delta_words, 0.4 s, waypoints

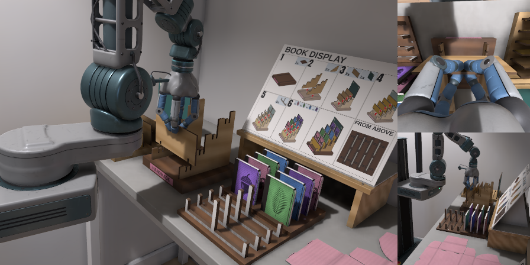R -37 339 904, -4 100 -3, 11 4 99, 6, tips 0 -12 156, 12 0 156, 0 12 156, -12 0 156. Base. Camera 492, 3 36 93, 100 -8 0

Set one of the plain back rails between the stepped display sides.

R right 4 down 10 away 2 tipaway 0 close 6t500522485i467500475m500467475r534500474 B500500500
